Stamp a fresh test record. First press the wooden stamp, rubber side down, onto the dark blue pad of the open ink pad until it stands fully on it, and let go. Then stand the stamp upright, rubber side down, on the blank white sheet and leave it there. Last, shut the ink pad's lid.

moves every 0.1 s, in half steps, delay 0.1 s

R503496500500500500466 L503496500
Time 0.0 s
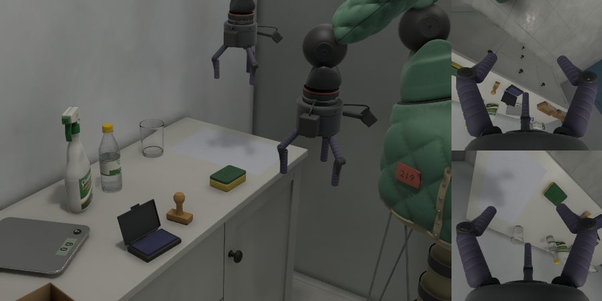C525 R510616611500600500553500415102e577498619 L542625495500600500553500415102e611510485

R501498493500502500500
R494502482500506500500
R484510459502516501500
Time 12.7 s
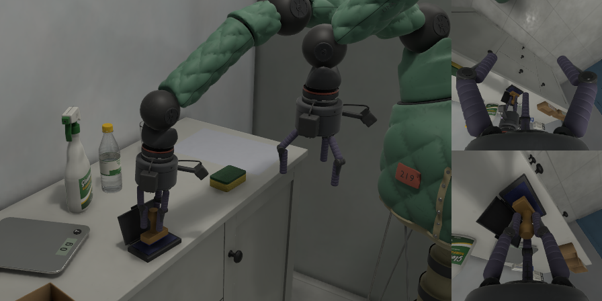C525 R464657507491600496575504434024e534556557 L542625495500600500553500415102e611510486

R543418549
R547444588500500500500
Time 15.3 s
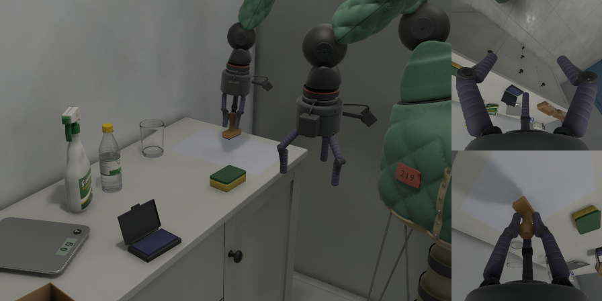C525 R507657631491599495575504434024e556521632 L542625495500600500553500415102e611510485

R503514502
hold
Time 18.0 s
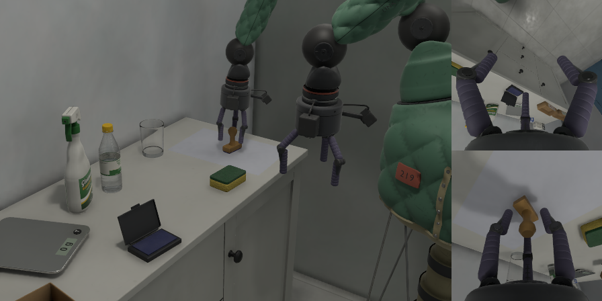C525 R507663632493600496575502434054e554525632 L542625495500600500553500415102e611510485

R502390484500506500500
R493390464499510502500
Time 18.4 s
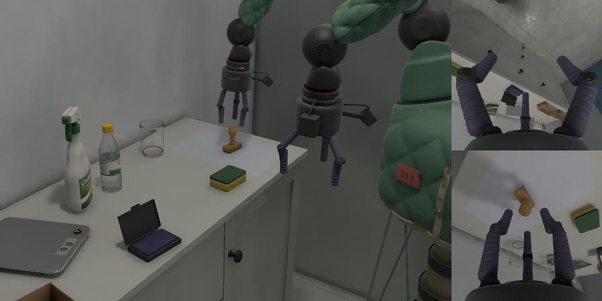C525 R507648629492600496573503432054e561513628 L542625495500600500553500415102e611510485

R453468379501530506500
R446486365501534506500
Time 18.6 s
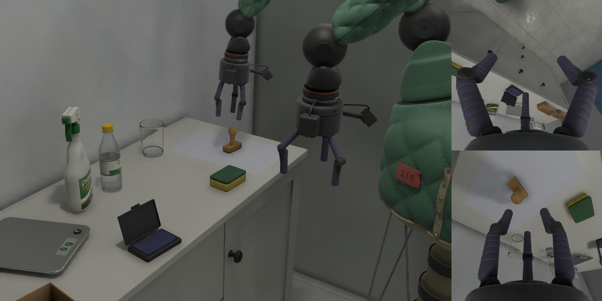C525 R504643621491600497568504427054e561512624 L542625495500600500553500415102e611510485

R444494361502534507500
R444498358502536507500
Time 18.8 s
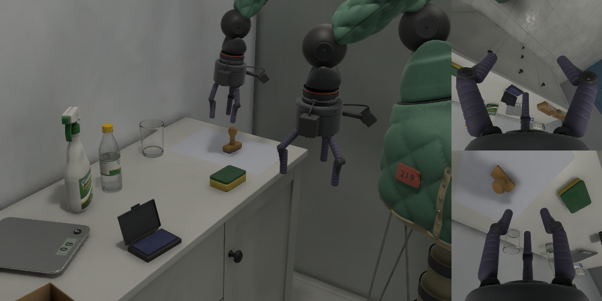C525 R499643611489599498561505421054e558513619 L542625495500600500553500415102e611510486

R444498358501536508500
R442498357501536508500
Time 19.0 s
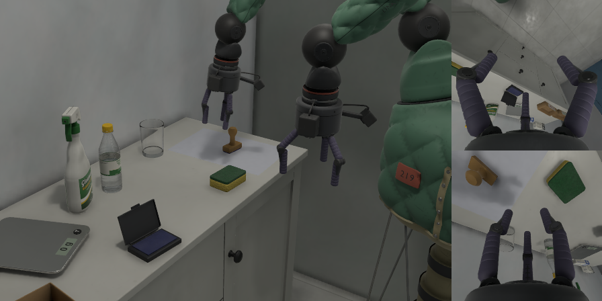C525 R495643600488599501554507416054e555515613 L542625495500600500553500415102e611510486

R442498357501536508500
R442498357501536508500
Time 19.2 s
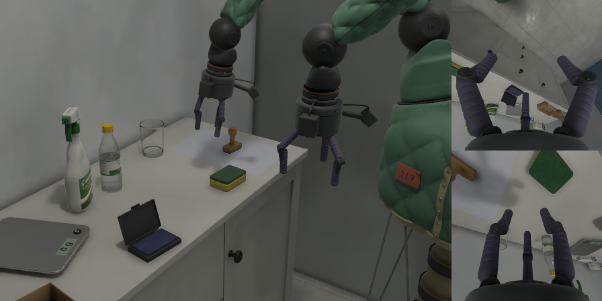C525 R490643589486599502545509411054e551517607 L542625495500600500553500415102e611510486

R442498357501536508500
R442498357501536508500
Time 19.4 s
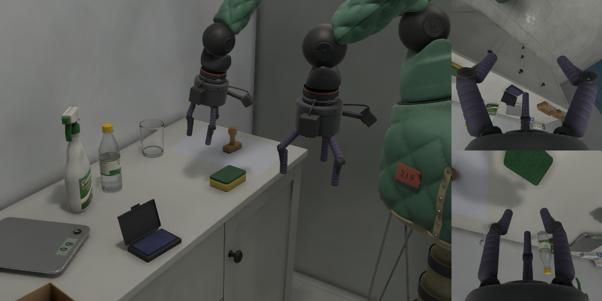C525 R485643578484599504536510407054e548520600 L542625495500600500553500415102e611510486

R444498358501536508500
R444498358501536508500
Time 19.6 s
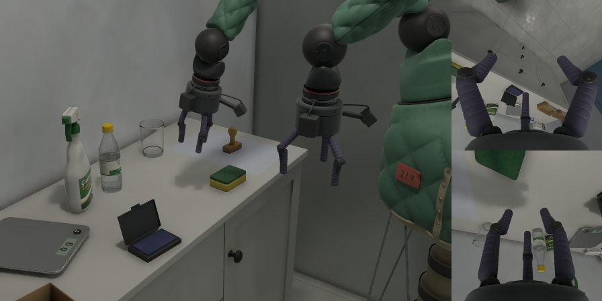C525 R481643566483598506527511404054e545523593 L542625495500600500553500415102e611510486

R444498358501534508500
R444498358501534508500
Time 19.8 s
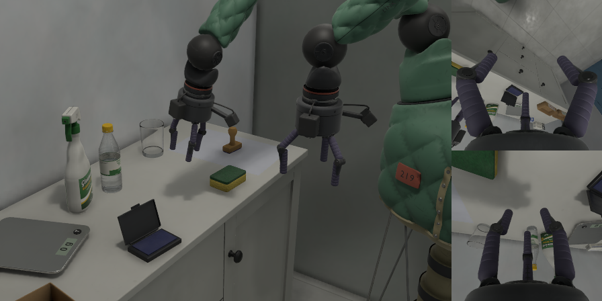C525 R476643555482598509517512402054e542527585 L542625495500600500553500415102e611510486

R444498358501534508500
R444498358501534508500
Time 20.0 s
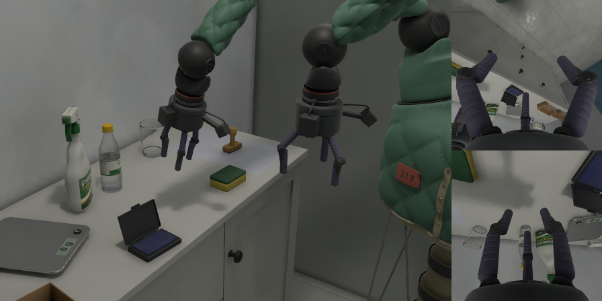C525 R471644544481598511508513401054e540533577 L542625495500600500553500415102e611510486

R445498360502534507500
R446500365501534508500
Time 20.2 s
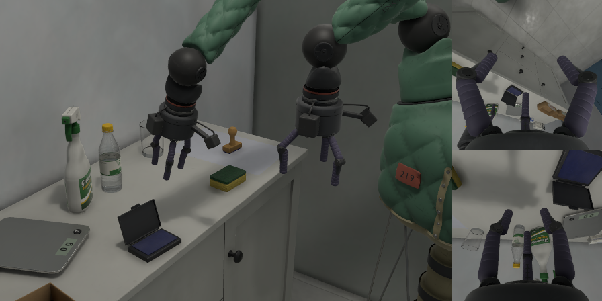C525 R467644533480597513498513401054e538539568 L542625495500600500553500415102e611510486

R454512384502530507500
R462524409501524506500
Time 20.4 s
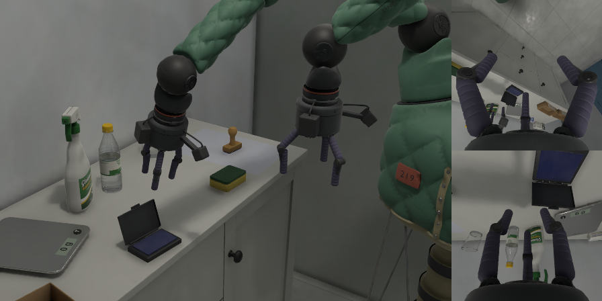C525 R462644523480597516489514402054e537548559 L542625495500600500553500415102e611510486

R476534443
R485536470499508504500
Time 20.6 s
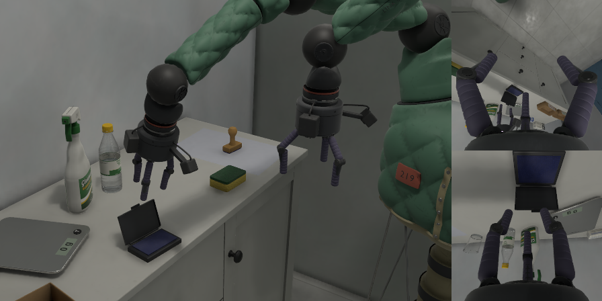C525 R459646515480596518482514403054e536556553 L542625495500600500553500415102e611510486

R493526489
hold
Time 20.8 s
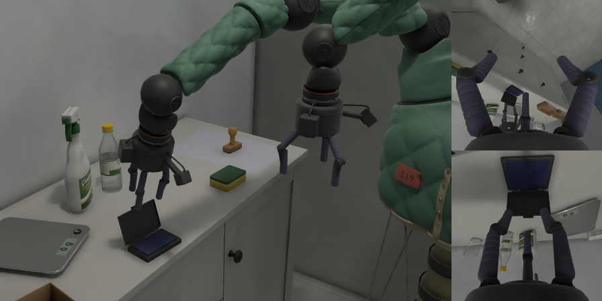C525 R458649513480596518480514403054e536559552 L542625495500600500553500415102e611510486

hold
hold
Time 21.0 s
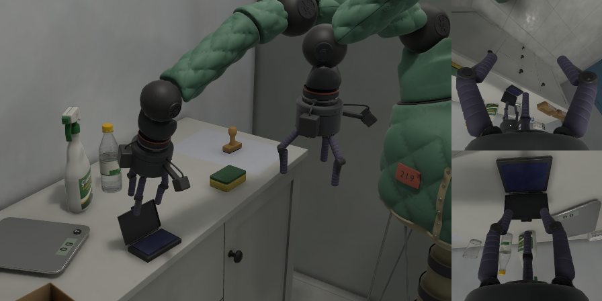C525 R458651513479596518479513403054e536560552 L542625495500600500553500415102e611510486

hold
hold
hold
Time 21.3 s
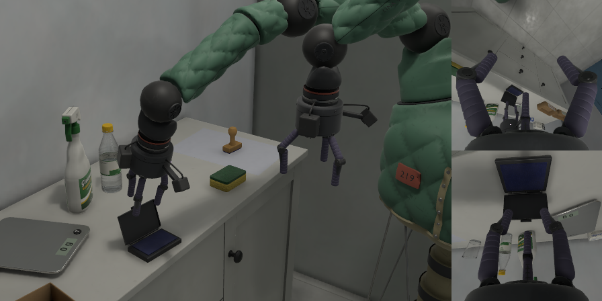C525 R458651513479596518479513403054e536560552 L542625495500600500553500415102e611510486

R505496504
hold
hold
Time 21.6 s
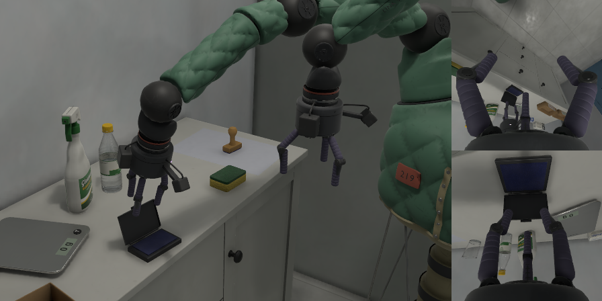C525 R458651513479596518479513403054e536560552 L542625495500600500553500415102e611510486

hold
hold
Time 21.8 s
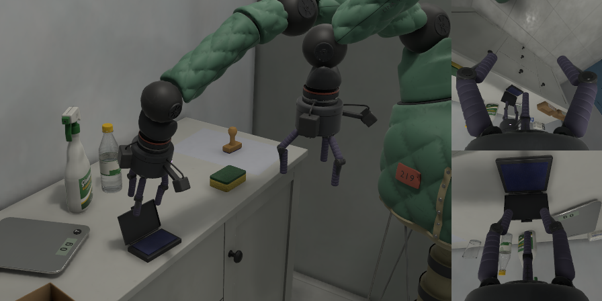C525 R458651513479596518479513403054e536560552 L542625495500600500553500415102e611510486

R500504503498500499497
R498514506497500498500
R494534511492500497500
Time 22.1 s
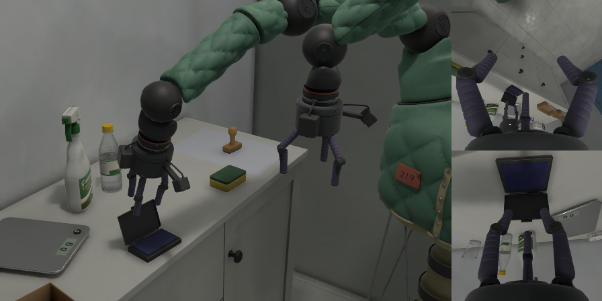C525 R457652514479596517480513403054e536560552 L542625495500600500553500415102e611510486

R493548512490500497500
R493550512490500497500
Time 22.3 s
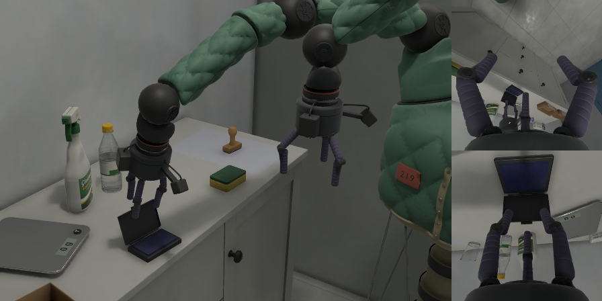C525 R457655514481597515480511403051e535563553 L542625495500600500553500415102e611510486

R494540508491500498474
R495522509494502498500
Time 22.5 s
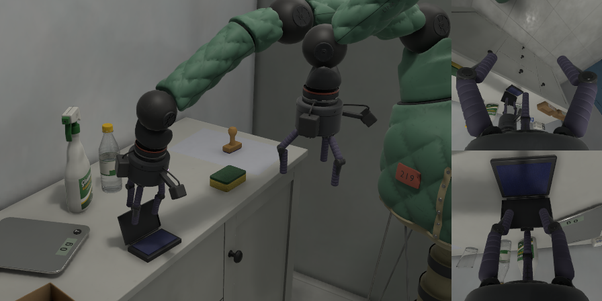C525 R456659515482597512480509402044e534566554 L542625495500600500553500415102e611510486

R498508506497500500476
R506496499503500505500
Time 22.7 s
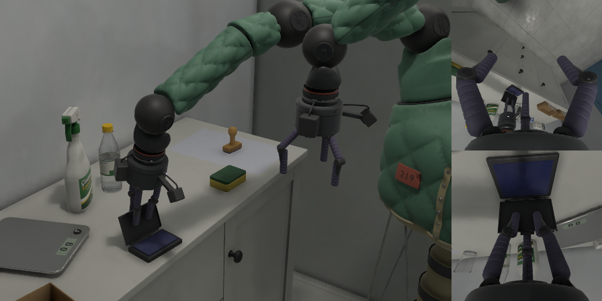C525 R455660516482598511479507402020e534566554 L542625495500600500553500415102e611510486

R516498492510498510496
R522494485514498514500
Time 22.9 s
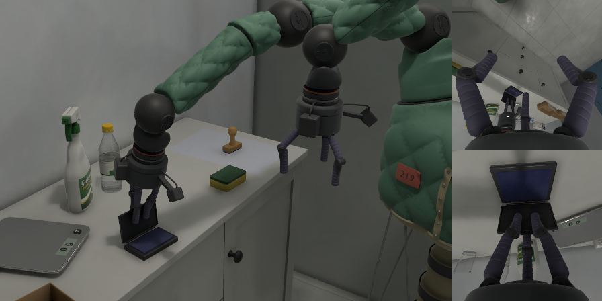C525 R456661516480597513479509403016e534566554 L542625495500600500553500415102e611510486

R525490481516498518494
R527492478516500518496
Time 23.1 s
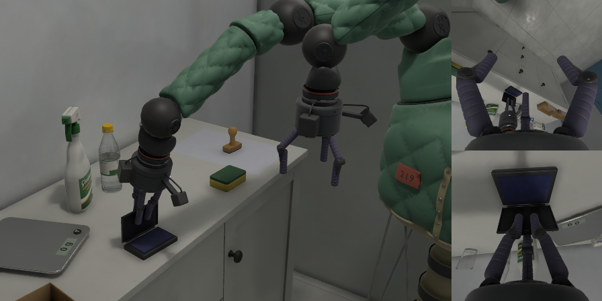C525 R457660514476596517480512403012e535564552 L542625495500600500553500415102e611510486

R526494480516500518496
R527500478518498516500
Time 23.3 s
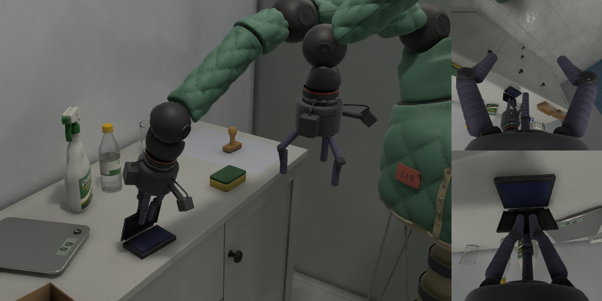C525 R459660512471594521479515403011e537563550 L542625495500600500553500415102e611510486

R525502481518498519500e513506464
R522504482519498521500
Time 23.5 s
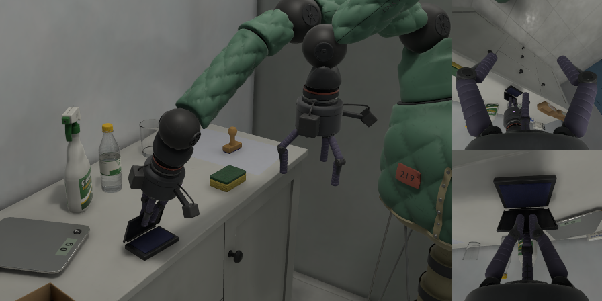C525 R461660511467591525479519404011e538563548 L542625495500600500553500415102e611510486

R520504485518500522540
R514502488513500516540
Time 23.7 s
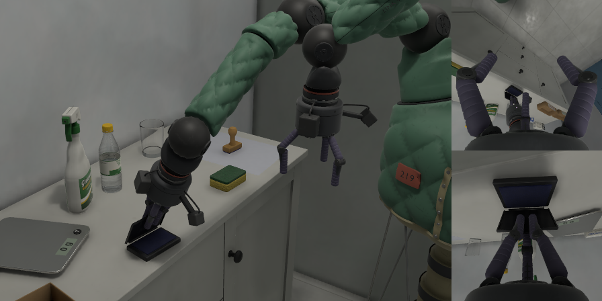C525 R462661510462588529478522405010e540563546 L542625495500600500553500415102e611510486

R513502493508500509540
R515500491502500501540
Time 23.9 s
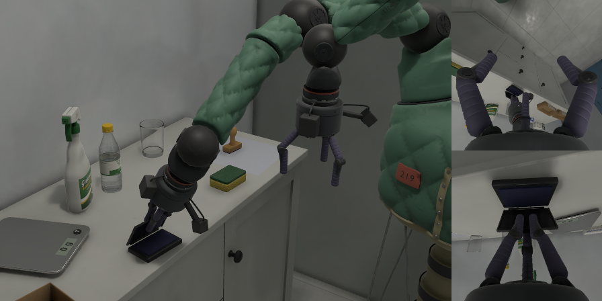C525 R463662509459585532477524406025e540564544 L542625495500600500553500415102e611510486

R521502486497500495531
R526506480492500491500
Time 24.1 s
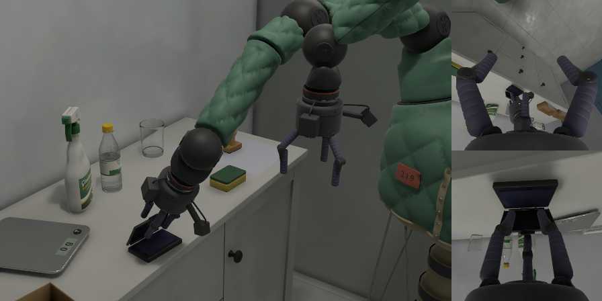C525 R465662508459586532477524406050e541564543 L542625495500600500553500415102e611510486

R530506478488500486500
R530506478485500483500
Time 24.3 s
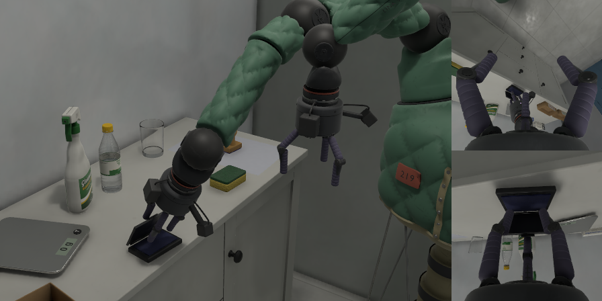C525 R467663506462588529478522405054e541563543 L542625495500600500553500415102e611510486

R526506480483500479500
R524508483483500479500
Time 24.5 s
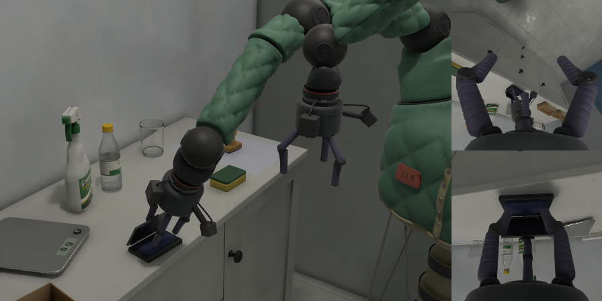C525 R469663504466591526479519404056e541562544 L542625495500600500553500415102e611510486

R521510483482502478500
R520512485483502476500
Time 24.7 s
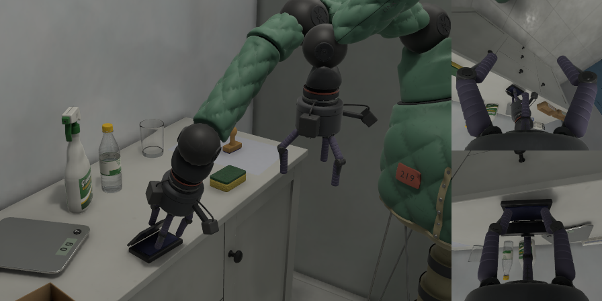C525 R470665503472593522480516403056e540563544 L542625495500600500553500415102e611510486

R518512486483502476500
R516514490483500476500
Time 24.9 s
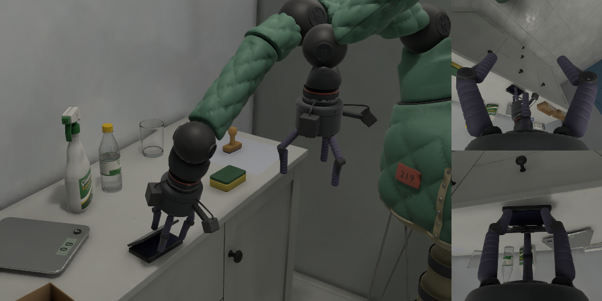C525 R471666502478596518480513403056e539564545 L542625495500600500553500415102e611510486

R515518491483500479500
R509522495487500484500
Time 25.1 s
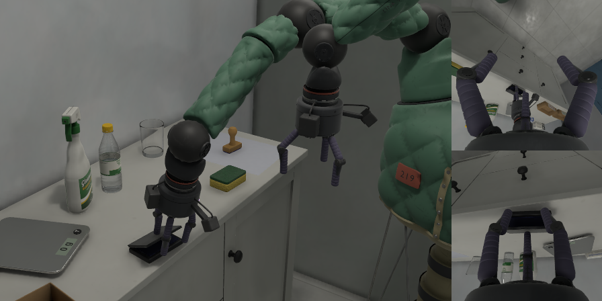C525 R472667501484598513481510402056e538565546 L542625495500600500553500415102e611510486

R509528495492500488500
R507528498495500493500
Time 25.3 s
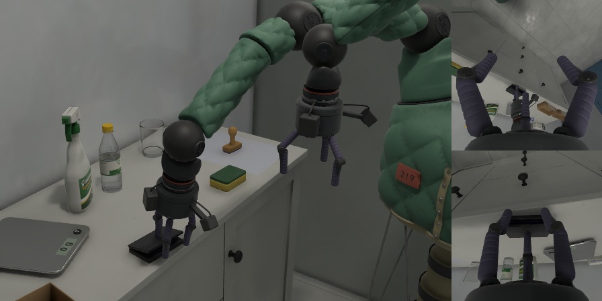C525 R473670501488599511481508402056e538567546 L542625495500600500553500415102e611510486

R506524499
hold
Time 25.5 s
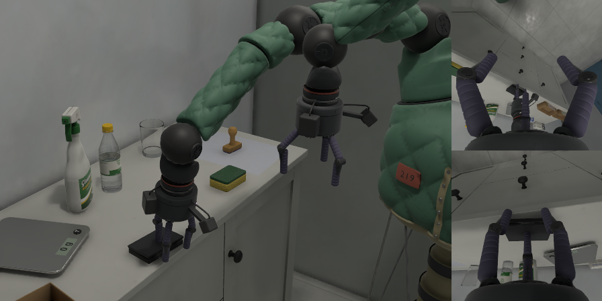C525 R473670500488599510481507402057e538568546 L542624495500600500553500415102e611510486

R507520501
hold
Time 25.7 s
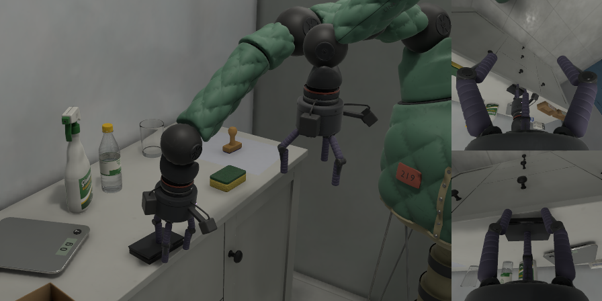C525 R472671500488599510481507402056e538569546 L542625495500600500553500415102e611510486

hold
hold
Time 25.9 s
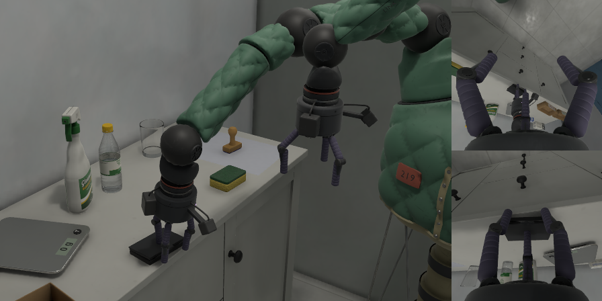C525 R472671500488599510481507402056e538569546 L542625495500600500553500415102e611510486

hold
R513506500
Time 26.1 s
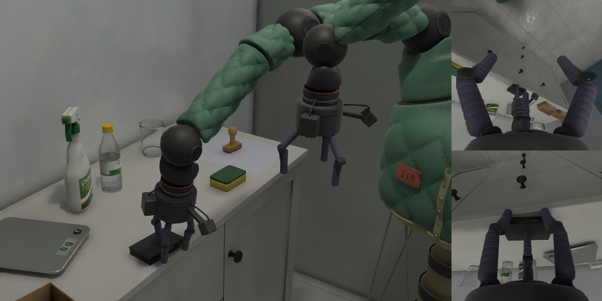C525 R472671500488599510481507402056e538569546 L542625495500600500553500415102e611510486

R516494500
R518470496
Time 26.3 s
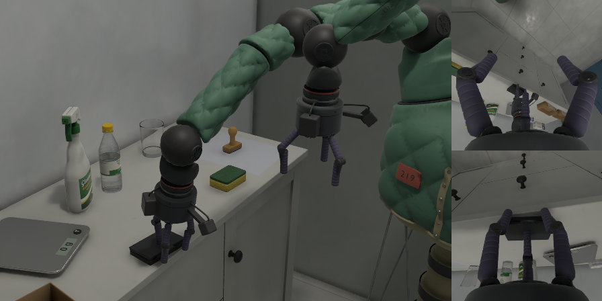C525 R473671500488599510481508402055e538569546 L542625495500600500553500415102e611510486

R518442494
R515418491
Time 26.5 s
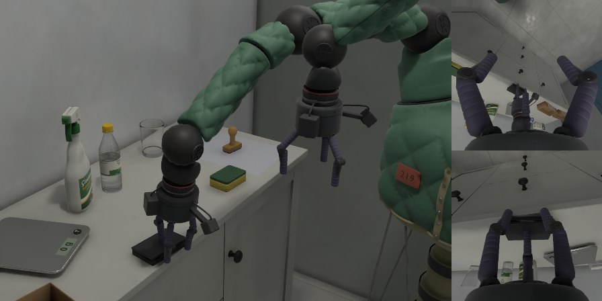C525 R474668500489599510481508402055e538566546 L542625495500600500553500415102e611510486

R516408490 L504496501
R516424492
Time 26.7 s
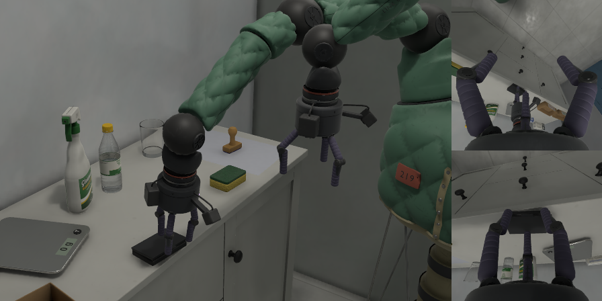C525 R475661499489599509481507402056e539560547 L542625495500600500553500415102e611510486

R512444494
R507466498
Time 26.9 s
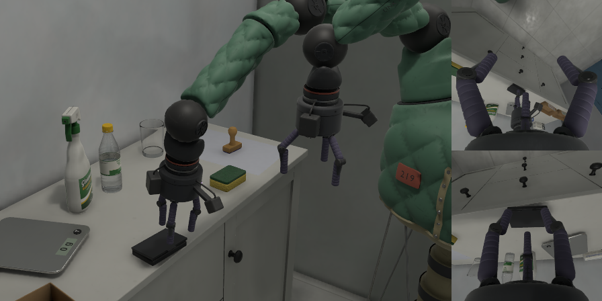C525 R476656498489599509481507402056e539556547 L542625495500600500553500415102e611510486

hold
R503490500
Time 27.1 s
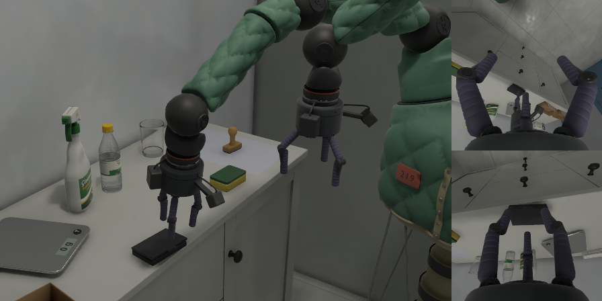C525 R476655498489599509481507402056e540555547 L542625495500600500553500415102e611510486

hold
hold
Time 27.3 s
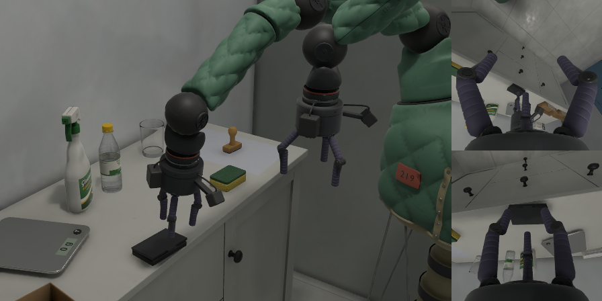C525 R476654498489599509481507402056e540555547 L542625495500600500553500415102e611510486

hold
R498504506498500499460
R493514509495500496460
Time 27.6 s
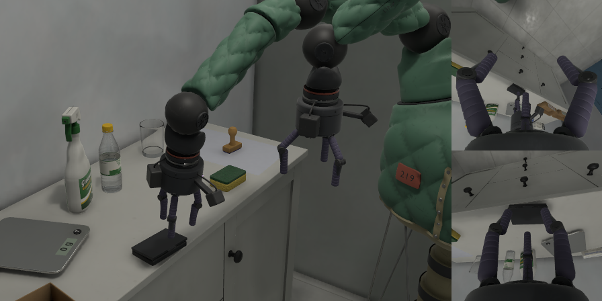C525 R476654498490599509481507402056e540555547 L542625495500600500553500415102e611510486

R479534519492500491460
R470550525487500487500
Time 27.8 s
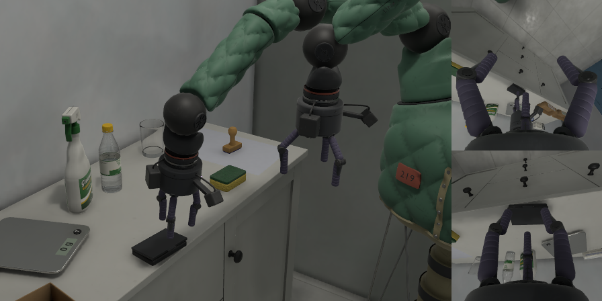C525 R475656499491599508481506402056e539557548 L542625495500600500553500415102e611510486

R466560530487502484500
R469558529486502486460
